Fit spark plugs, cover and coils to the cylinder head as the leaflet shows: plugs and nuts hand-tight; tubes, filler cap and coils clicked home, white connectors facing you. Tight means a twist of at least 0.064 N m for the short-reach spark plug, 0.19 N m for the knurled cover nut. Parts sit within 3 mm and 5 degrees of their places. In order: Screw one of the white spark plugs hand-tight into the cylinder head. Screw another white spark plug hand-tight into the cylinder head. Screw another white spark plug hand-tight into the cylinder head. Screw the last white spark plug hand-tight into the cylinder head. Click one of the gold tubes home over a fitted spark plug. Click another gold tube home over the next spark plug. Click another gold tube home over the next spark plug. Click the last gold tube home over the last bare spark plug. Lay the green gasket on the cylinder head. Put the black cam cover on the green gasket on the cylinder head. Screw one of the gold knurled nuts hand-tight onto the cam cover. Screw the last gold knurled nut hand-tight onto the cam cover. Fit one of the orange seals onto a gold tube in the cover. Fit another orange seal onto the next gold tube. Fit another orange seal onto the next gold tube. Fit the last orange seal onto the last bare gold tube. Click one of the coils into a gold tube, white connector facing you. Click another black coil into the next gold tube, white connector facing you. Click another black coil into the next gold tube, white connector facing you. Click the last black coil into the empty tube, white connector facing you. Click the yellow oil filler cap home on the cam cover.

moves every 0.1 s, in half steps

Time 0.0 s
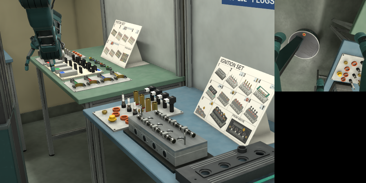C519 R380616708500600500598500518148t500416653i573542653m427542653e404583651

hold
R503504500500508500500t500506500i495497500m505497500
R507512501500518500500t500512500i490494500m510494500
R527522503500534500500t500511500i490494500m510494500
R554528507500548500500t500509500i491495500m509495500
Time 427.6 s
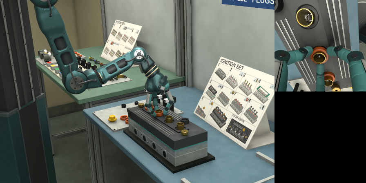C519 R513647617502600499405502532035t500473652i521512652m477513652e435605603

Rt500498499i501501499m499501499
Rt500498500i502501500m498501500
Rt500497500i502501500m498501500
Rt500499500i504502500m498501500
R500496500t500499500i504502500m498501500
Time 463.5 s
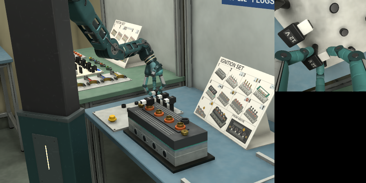C519 R513661717500600500416500554033t500476652i521512652m477513652e461591673

hold
hold
R500476500
R500448497
R501420479501498499500
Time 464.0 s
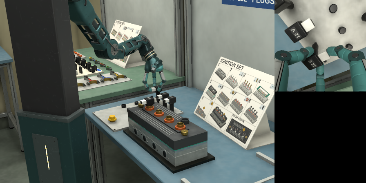C519 R513654717500600500416500554033t500476652i521512652m477513652e461591673

R503406453
R503410421
R503428397
R503450380
R503464374
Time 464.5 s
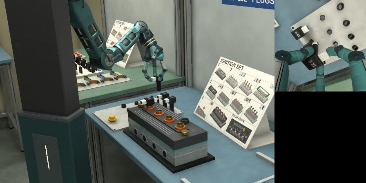C519 R514635694501600501415500553033t500476652i521512652m477513652e456599659

R502474371
R501478370499502501500
R501480370
R500480371
R498480370
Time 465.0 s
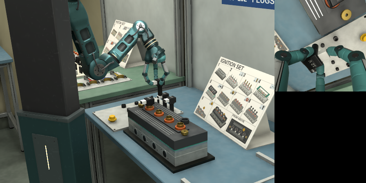C519 R513629660500600502416499554033t500476652i521512652m477513652e450605643

R497482371m512492495
R497482371499500499500m512492495
R495482373m512492495
R490486376m512491495
R486492383497502500500m512491495
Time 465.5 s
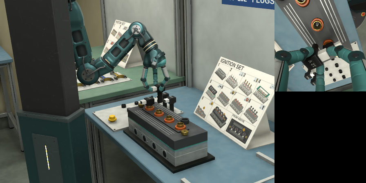C519 R511625627500600502416499554033t500476652i521512652m477513652e443606633

R487502406m512491495
R491508437497500500500m512491494
R493508469i489493495m512491494
Rm512491494
Rm512491494
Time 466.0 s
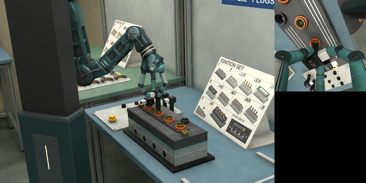C519 R509626615500600500416500554033t500476652i521512652m477513652e441607631

R501498501m512491494
R501502499i489493495m511491494
R501516499501500499500i489493495m511491494
R500534500m511491495
R500548500501500499500m511491495
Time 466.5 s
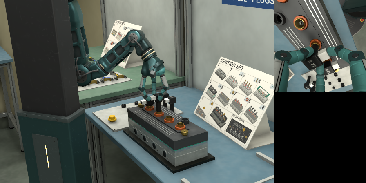C519 R510631615500600501416500554033t500476652i521512652m477513652e439607632

R500554500m511491495
R500544500m511491495
R497530500m511491495
R500520500m511491495
R500518500i490493496m511490495
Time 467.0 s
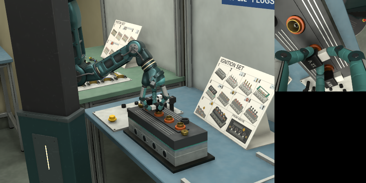C519 R509640615501600501416500554033t500476652i521512652m477513652e433607632

R500512500t500510496i489493496m511490495
Rm511490495
Ri489493496m511490495
R501508501i490493496m511490495
Ri489493496m511490495
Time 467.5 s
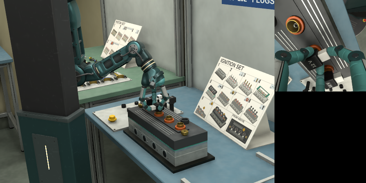C519 R509641615501600501416501554033t500476652i521512652m477513652e433607632

R501500501i489493496m511490495
R501494501i489493496m511490495
R501494501m511490495
Ri489493495m511490495
Ri489493495m511490495
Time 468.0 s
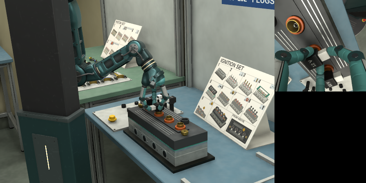C519 R509640615500600501416500554034t500476652i521512652m477513652e433607632

Ri489493495m511490494
Rt500508497i492494496m508492496
R501498501t500503499i497498499m503497499
R501500501t500499500i501500500m499500500
Rt500499500m499501500
Rt500498500i501501500m498501500
Rt500498500i502501500m498501500
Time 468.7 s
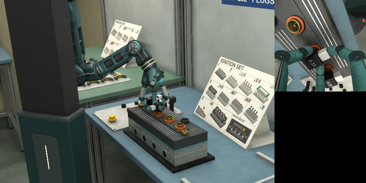C519 R509640615501600501416500554039t500473652i523514653m475514652e433607632

R500502500t500494500i505503500m495503500
Ri506504500
Rt500496500i504502500m498501500
R499496499m499500500
R500478500t500499500
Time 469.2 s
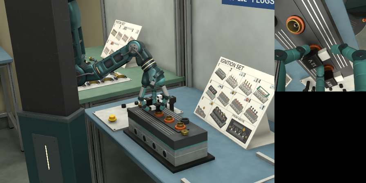C519 R509640615501600501416500554050t500467652i529517653m471517652e433607632

R500458500
R501448501499500501500
R501452501
R500470500
R500488500
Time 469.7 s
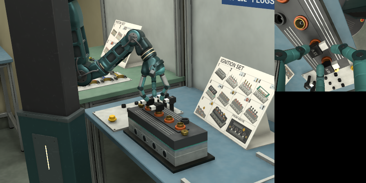C519 R509629615500600500416500554050t500467652i529517653m471517652e439607632

hold
R500500500499500501500
hold
hold
hold
B500500495
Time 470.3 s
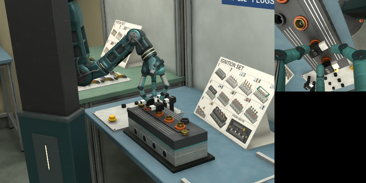C519 R509629615500600500416500554050t500467652i529517653m471517652e439607632

B499500486
B497500474
B496500464
B495500455
B494500446
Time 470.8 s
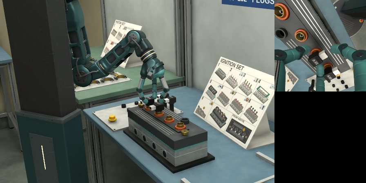C519 R508629606500600500421500562050t500467652i529517653m471517652e440607629

R499500499 B494500437
B493500431
B492501425
B492501422
B492501418
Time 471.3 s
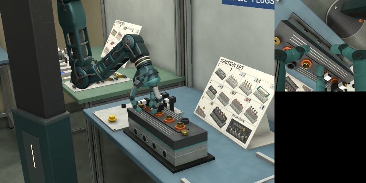C519 R501629582500600500440500580050t500467652i529517653m471517652e441607621

B491501417
R500500500 B491501416
B492501417
B492501419
B492501424
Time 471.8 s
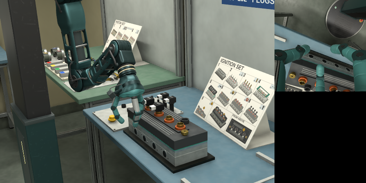C519 R486629556500600500466500594050t500467652i529517653m471517652e440607612

B492501430
B493501436
B494500443
B495500451
B496500460
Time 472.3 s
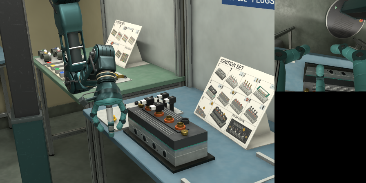C519 R469629541500600500488500599050t500467652i529517653m471517652e437607606

B497500470
R501500501 B498500481
B500500492
R501500501
hold
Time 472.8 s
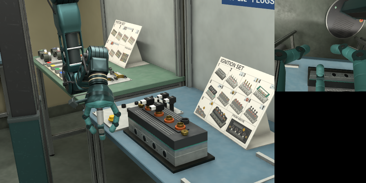C519 R465629538500600500494500600050t500467652i529517653m471517652e437607604

hold
hold
hold
R508502515499490501500
R520502537499480504500
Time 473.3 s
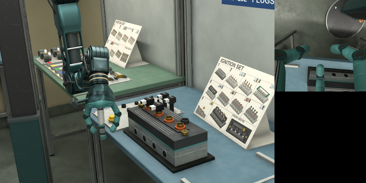C519 R465629539499600500491500600050t500467652i529517653m471517652e436607605

R535504574500476503500
R548504602501474501500
R554504618501474501500
R555502623503476500500
R555502623503476497500
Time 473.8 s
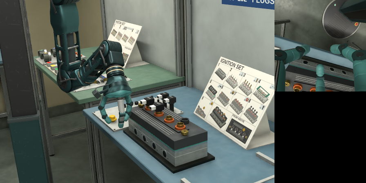C519 R477630564497600499469500595050t500467652i529517653m471517652e428607614

R555502623503476497500
R554500624504476496500
R553498625505476494500
R548498627505476494500
R546496627504476493500
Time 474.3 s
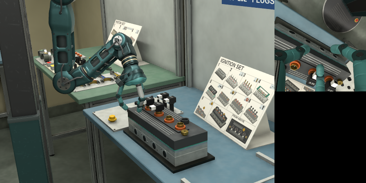C519 R491630596500600500449500586050t500467652i529517653m471517652e425607610

R544496629504476493500
R543498630504476493500
R542502632505478494500
R539506632504480496500
R536514632503482497500
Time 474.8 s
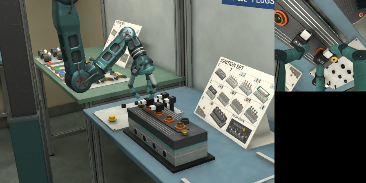C519 R502630629506600502433503574050t500467652i529517653m471517652e438607612

R535520633501484499500
R533524632501486501500
R533526629503488503500
R533530629502488504500
R532530630500488503500
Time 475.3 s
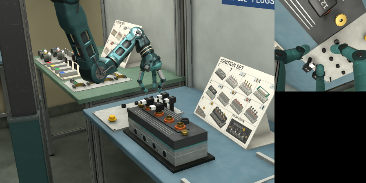C519 R511637662504600502424502565050t500467652i529517653m471517652e452603628

R530530632500490503500
R530530629500490503500
R529532625500488503500
R525534617500488503500
R520532593500490503500
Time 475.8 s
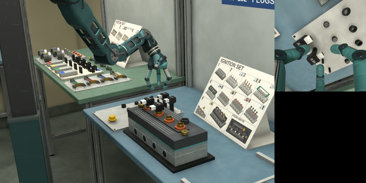C519 R518646695501600500417501556050t500467652i529517653m471517652e464590651

R516526565501492501500
R510516534
hold
R503500500500500500500
R501498499500500500500
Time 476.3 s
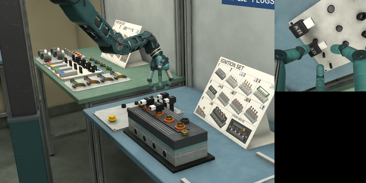C519 R520650703500600500415500553050t500467652i529517653m471517652e468582659

hold
hold
R501514499
R501528499
R501538499
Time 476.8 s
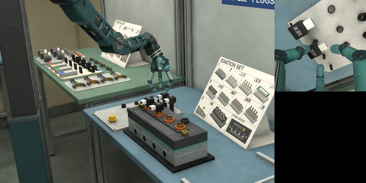C519 R520652703500600500415500553050t500467652i529517653m471517652e468582659

R501542499t500503500i497498500m502499500
R501540499t500505500i495497500m504498500
R501530501t500505500m504498500
R501516501t500505500i495497500m504498500
Rt500505500i495497500m504498500
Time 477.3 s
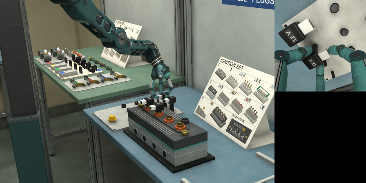C519 R520661703500600500415500553040t500472652i524514653m475514652e471578663

Rt500505500i498499500m504498500
R499500499t500499500i500500499m502499500
Rt500504498i493496497m505497498
Rt500509496i488493495m510494495
R500496500
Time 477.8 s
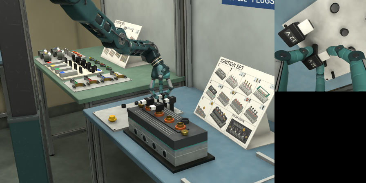C519 R520661703500600500415500553035t500474652i521512652m477513652e470578662

R500474500i491495496
R500450497
R502430480
R503420462501500499500i492495497
R504420440t500510497i490494496m511493496
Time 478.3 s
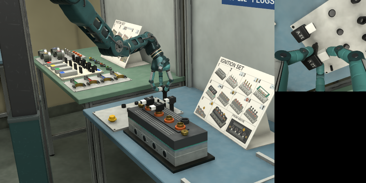C519 R521648699500600500415500553034t500475652i521512652m478513652e467586655

R505426415t500511496i489493495m512492495
R507440389i488493495m513492494
R507456375m513492494
R504468370m513492494
R502476368499502501500m513492494
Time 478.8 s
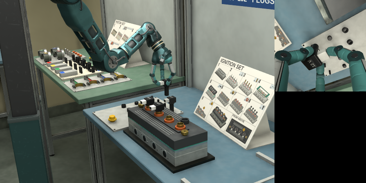C519 R522634672500600501415500553033t500475652i520512652m478513652e461597637

R502480368
R505480368
R502480368
R502480368
R500482368499500499500
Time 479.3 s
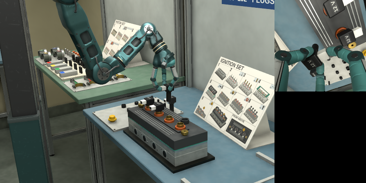C519 R522628637500600501416499554033t500475652i520512652m478513652e455603621

R498482370
R494484371m513491494
R490488370m513491494
R489496386497500500500i489493495m513491494
R488504416i489493495m512491494
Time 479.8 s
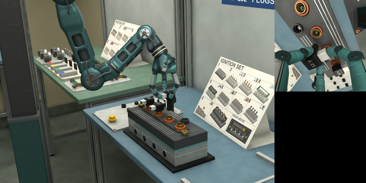C519 R519625604500600501416500554033t500475652i520512652m478513652e450605611

R493508449i489493495m512491494
R498506479i489493495m512491494
Rt500511495i489493495m512491494
Ri489493495m512491494
Rm512491494
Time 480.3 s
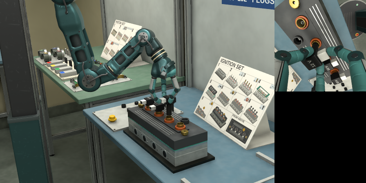C519 R519627598500600500416500554033t500475652i520512652m478513652e449605609

R497506500m512490494
R496522499500502497500t500511496m512490494
R494540500501502496500m512490494
R497552500m512490494
R499550501m512490494
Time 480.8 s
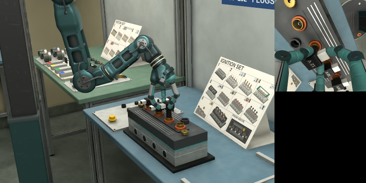C519 R518634598502600501416501555033t500475652i520512652m478513652e443606609

R500538500i489493496m512490494
R500526500i489493496m512490494
R500522500m512490494
R500516500i489493495m512490494
Ri489493495m512490494
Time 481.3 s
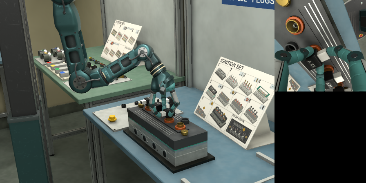C519 R518641598503600500416502555033t500475652i520512652m478513652e440607610

R500510500500500500500i489493495m512490494
Ri490493496m512490494
Ri490493496m512490494
R499506501i490493496m512490494
R500498500i490493495m511490494
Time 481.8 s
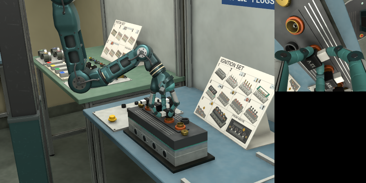C519 R518641598503600500416502555032t500475652i520512652m478513652e440607610

R500494500i490493495m511490494
Ri490493496m511489494
Ri490493496m512489494
Ri490493495m512489494
Ri490493495m511489494
Rt500507498i494496498m506494497
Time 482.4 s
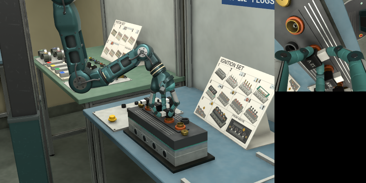C519 R518640598502600500416502555033t500475652i520512652m478513652e440607610

R500500500t500501500i499500500m501499500
Rt500499500i501500500m499500500
Rt500498500i501501500m499501500
Rt500498499i502501499m499501499
Rt500498500i502501500m498501500
Rt500495500i506504500m495503500
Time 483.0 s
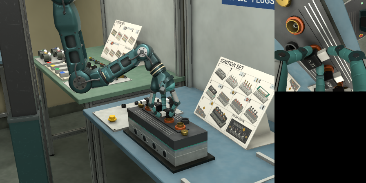C519 R518640598503600500416502555039t500472652i523513652m475514652e440607610

Rt500495500
Rm497502500
R497502500
hold
hold
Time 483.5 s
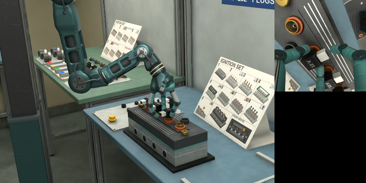C519 R518641598503600500416502555049t500467652i528516652m471517652e440607610

hold
R499478501
R500456508499500501500
R506446544
R512454584499500504500
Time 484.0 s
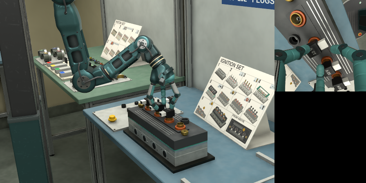C519 R518632603502600500416502555050t500467652i528516652m471517652e443606610

R515470613
R517488623
R514506625502500504500
R513516624
R513524621
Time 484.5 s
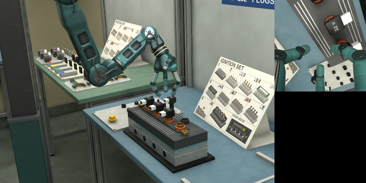C519 R522632635499600499416500555050t500467652i528516652m471517652e454604619

R511530620501498499500
R511534620
R511536620
R511536620503500500500
R510536619
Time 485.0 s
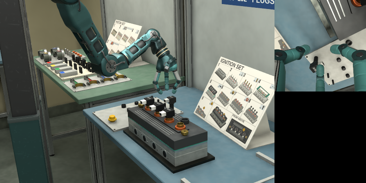C519 R526641666499600499416500554050t500467652i528516652m471517652e461599633

R508536617
R508536609
R504532583
R503526555
R501516525
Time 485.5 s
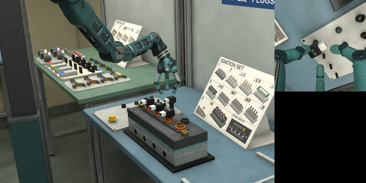C519 R527649688499600500416500554050t500467652i528516652m471517652e468589648

hold
hold
hold
R500500500
hold
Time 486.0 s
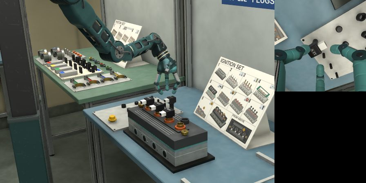C519 R527650688500600500416500554050t500467652i528516652m471517652e468589649

R501508501
R503520500
R503532500
R503540500
R501540501t500505500i496498500m504498500
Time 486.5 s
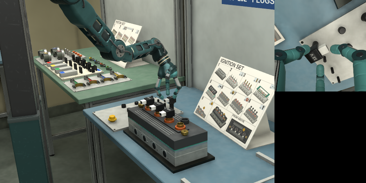C519 R528657688499600500416500554049t500467652i528516652m471517652e469588650

R501536501
R500524500t500505500i496498500m504498500
Rt500505500i496498500m504498500
R499502499t500505500i496498500m504498500
R500500500t500499500i499500500m504498500
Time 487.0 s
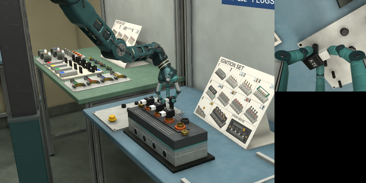C519 R528661689500600500416500554037t500474653i524514653m476514653e470587650

Rt500502499i497498499m502499499
Rt500507497i492495496m507496497
Rt500510497i490494496m509495496
Rt500508497
hold
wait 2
